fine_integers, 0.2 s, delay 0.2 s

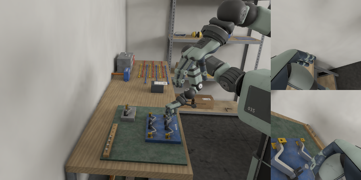R 272 -446 964, 34 6 -94, 94 -10 33, 0, tips 18 37 67, 15 38 104, 5 37 63, -8 34 56. L 566 59 1415, 0 0 -100, -100 0 0, 81, tips 13 10 103, 18 -89 104, 3 -89 105, -11 -90 102. Base. Camera 951 508 1613, -40 -84 -38, -90 43 2
27212,-44627,96435,21609,19667,4321,0,1785,3685,6742,1493,3784,10375,480,3651,6267,-828,3393,5572,56648,5878,141531,-22215,22211,35,8060,1262,1030,10332,1775,-8900,10427,334,-8949,10526,-1056,-9013,10209,0,0,0

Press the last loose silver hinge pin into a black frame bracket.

27272,-44708,95513,21609,19669,4320,0,1786,3733,6758,1468,3964,10410,481,3621,6261,-819,3378,5589,56693,5805,141484,-22209,22206,57,8060,1261,1029,10332,1776,-8900,10427,335,-8949,10526,-1057,-9013,10209,1,6,5
